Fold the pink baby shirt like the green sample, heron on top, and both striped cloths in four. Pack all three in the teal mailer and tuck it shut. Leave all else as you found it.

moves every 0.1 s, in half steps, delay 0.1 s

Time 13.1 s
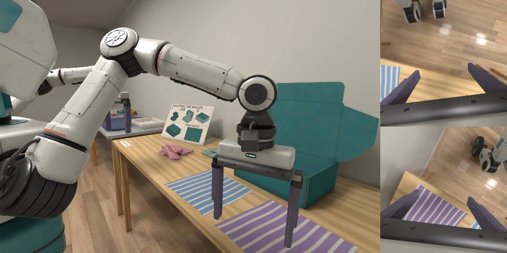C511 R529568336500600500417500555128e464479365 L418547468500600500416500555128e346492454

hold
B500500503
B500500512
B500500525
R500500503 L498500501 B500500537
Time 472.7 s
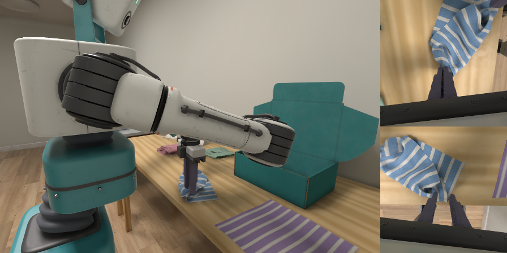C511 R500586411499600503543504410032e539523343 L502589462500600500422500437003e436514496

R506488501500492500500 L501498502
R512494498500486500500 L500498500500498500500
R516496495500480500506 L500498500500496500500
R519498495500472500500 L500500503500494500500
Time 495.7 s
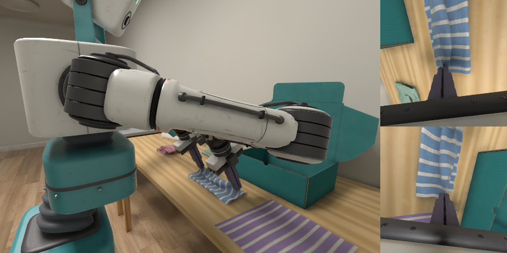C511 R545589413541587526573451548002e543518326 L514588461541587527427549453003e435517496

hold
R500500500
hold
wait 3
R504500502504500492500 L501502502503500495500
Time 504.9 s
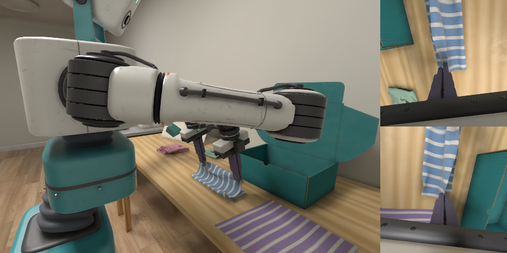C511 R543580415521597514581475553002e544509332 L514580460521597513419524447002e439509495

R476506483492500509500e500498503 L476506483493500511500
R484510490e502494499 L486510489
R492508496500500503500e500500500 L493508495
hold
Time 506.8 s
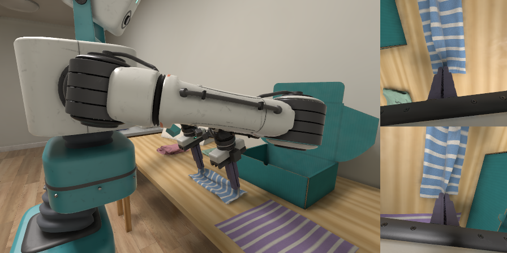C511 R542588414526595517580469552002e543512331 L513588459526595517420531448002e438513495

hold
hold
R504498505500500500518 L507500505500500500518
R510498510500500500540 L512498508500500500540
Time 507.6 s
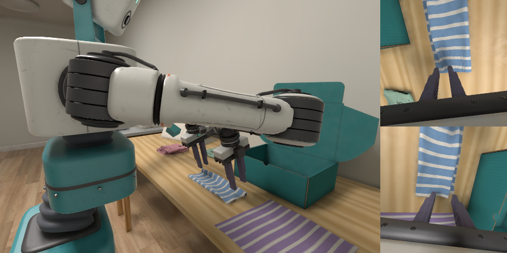C511 R545586416521597513581475553042e543511334 L516586461520597513419524447042e441511494

R493472495483500527500 L492474494482500525500
R491472495483500524500 L489472493483500524500
R491476495487500519500 L491476495488500517500
R492484496492500512500 L493482495492500512500
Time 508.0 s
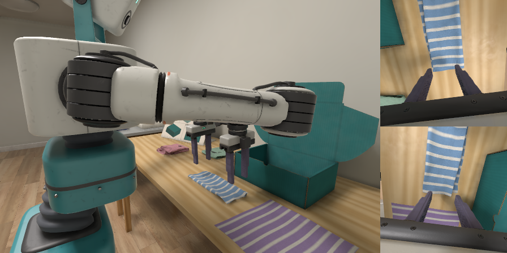C511 R544580415503600502584497554060e543508339 L514580460503600501416503445060e445509492

R497492497497500505500
L499498498
L499500498500500500500
hold
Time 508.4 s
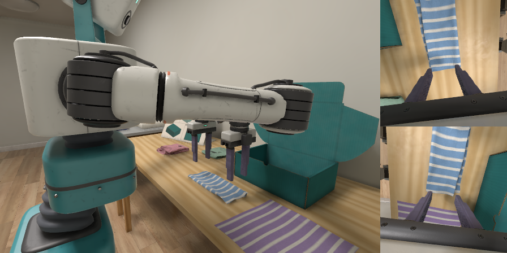C511 R543579415500600500584500555060e543507339 L514579460500600500416500445060e446508492

R499502498500500500493 L498502501500500500493
R492510494 L490508498
R481518487500500500484 L481518492500500500484
R472530482 L473530489
R469540478 L467540485
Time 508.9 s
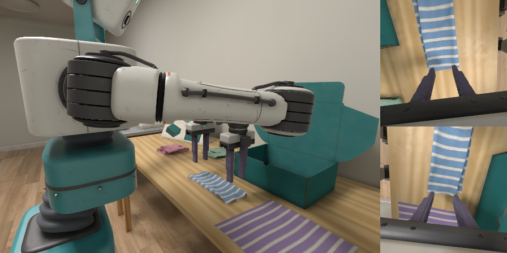C511 R540581413500600500584499555044e543509337 L511581459500600500416500445044e443510493

R471548480498500501500 L470548486
R475550482498500501494 L473548489500500500494e490514503
R481542487 L480542491
R488530492 L489530493
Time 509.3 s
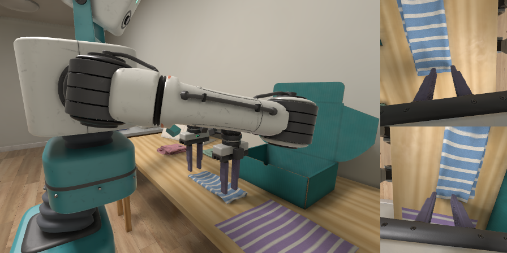C511 R534592409500600500584500554038e543515335 L504592456500600500416500445038e440514494

R495514497 L495516497
hold
R500500500
hold
hold
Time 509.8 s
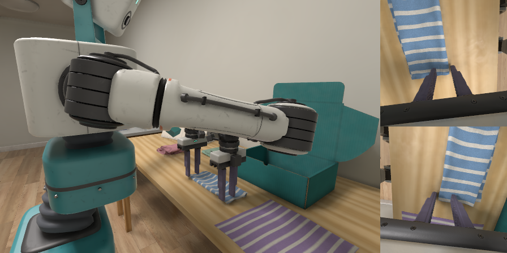C511 R533595408500600500584500555038e543516334 L503595455500600500416500445038e440515494

R500504500 L501504502
R500506500 L500506500
R500510500 L500510500
R500510500 L500510500
R500512500 L500512500
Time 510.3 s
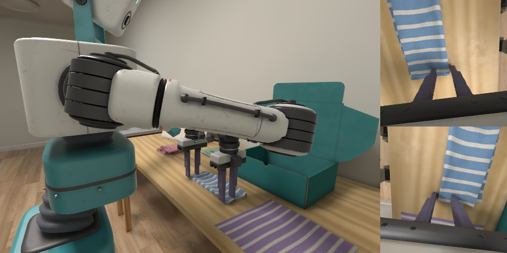C511 R533596408500600500584500555038e542517335 L503596455500600500416500445038e440516494

R500512500 L500512500
R500512500 L500512500
R500510500 L500510500
R500510500 L500510500
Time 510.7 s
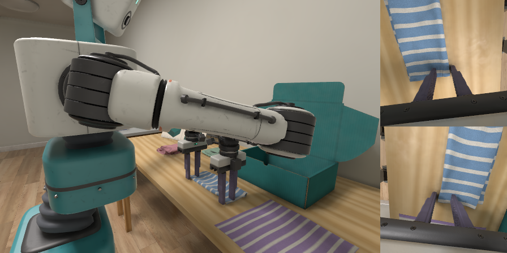C511 R533598408500600500584500554038e542517335 L503598456500600500416500445038e440517494

R500500500 L500500500
hold
hold
hold
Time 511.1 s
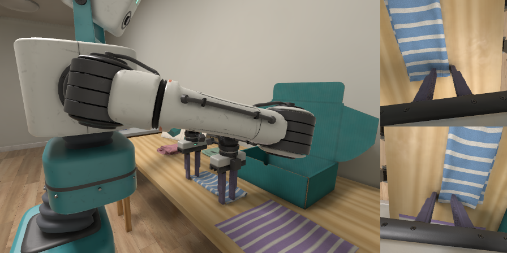C511 R533598408500600500584500555038e542517335 L503598456500600500416500445038e440517494

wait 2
R500502500 L500502500
R500504500 L500504500
R500506500
hold
R500506500500500500495 L500506500501500502495
hold
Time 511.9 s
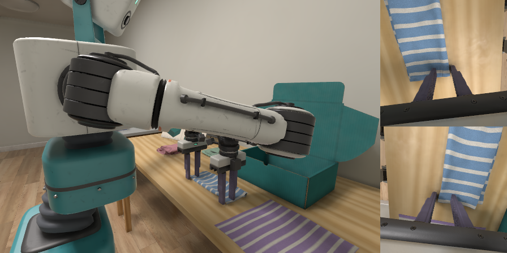C511 R533598408500600500584500554038e542517335 L503598456500600500416500445038e440517493

R499508498 L499506498498500501500
hold
hold
hold
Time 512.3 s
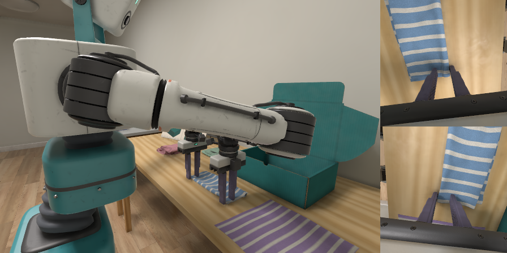C511 R534598408501600500584499554033e542517335 L504598456500600500416500445033e440517493

R499508498498500501493 L497506500498500501493
hold
hold
L497508500
R497508497500500503496 L497508500500500503496
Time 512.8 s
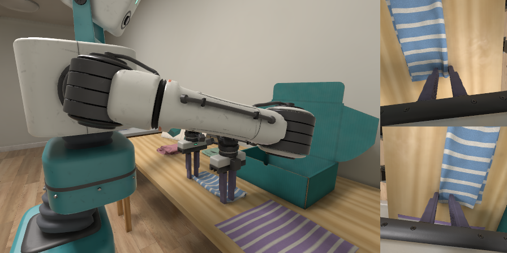C511 R534598408501600500584499554027e542517335 L504598456501600500416501445027e440517494

hold
L496506498
hold
R497508497497500503494 L497506500498500501494
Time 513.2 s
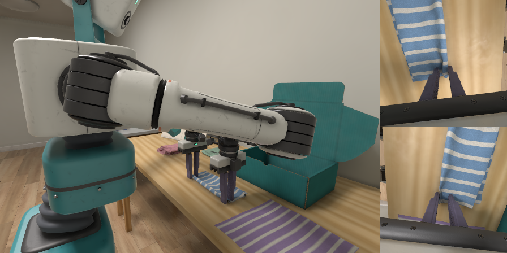C511 R534598408501600501584499555023e542517334 L504598456500600500416500445023e440517493

hold
hold
hold
R497508497498500501495 L499508498498500501495
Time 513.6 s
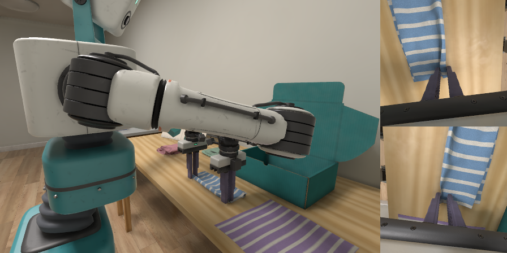C511 R534598408501600500584499555018e542517335 L504598456500600500416500445018e440517494

hold
hold
L497506500
R499508498498500501494 L496506498501500502496
hold
